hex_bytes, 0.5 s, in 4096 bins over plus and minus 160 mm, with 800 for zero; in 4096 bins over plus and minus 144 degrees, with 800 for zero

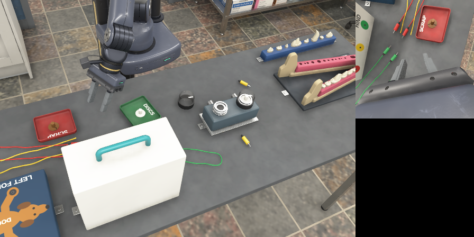R -189 809 691, -31 87 -37, -79 -2 62, 46. Camera 1756, 6 78 62, 100 -8 0

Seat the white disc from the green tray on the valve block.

4154A76188517FE773947
